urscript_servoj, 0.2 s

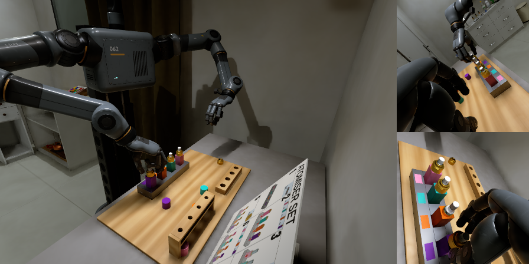R joints 36 81 -68 130 59 -31 8, 452 -163 108, 0 0 -100, 54 84 0, 34, tips 17 22 124, 26 72 125, 6 72 125, -13 40 67. L joints 79 91 -119 112 -2 39 56, 446 195 182, 5 -33 -94, -12 93 -34, 36, tips 17 -20 123, 26 -73 125, 6 -72 124, -13 -40 67. Torso joints 706. Camera 925 -482 493, -58 70 -40, 76 65 4
servoj([0.6353, 1.4179, -1.1831, 2.2700, 1.0275, -0.5477, 0.1314]) # right
rq_move(165) # right
set_thumb([0.017, 0.022, 0.124]) # right
set_index([0.026, 0.072, 0.125]) # right
set_middle([0.006, 0.072, 0.125]) # right
set_ring([-0.013, 0.040, 0.067]) # right
servoj([1.3710, 1.5946, -2.0683, 1.9487, -0.0359, 0.6843, 0.9813]) # left
rq_move(160) # left
set_thumb([0.017, -0.020, 0.123]) # left
set_index([0.026, -0.073, 0.125]) # left
set_middle([0.006, -0.072, 0.124]) # left
set_ring([-0.013, -0.040, 0.067]) # left
set_torso([0.706])

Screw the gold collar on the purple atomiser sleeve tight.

servoj([0.8037, 1.3958, -1.2383, 2.1815, 1.5515, -0.6115, -0.4863]) # right
set_index([0.025, 0.072, 0.125]) # right
set_middle([0.006, 0.072, 0.124]) # right
set_ring([-0.013, 0.040, 0.066]) # right
servoj([1.3711, 1.5940, -2.0683, 1.9477, -0.0353, 0.6853, 0.9812]) # left
rq_move(161) # left
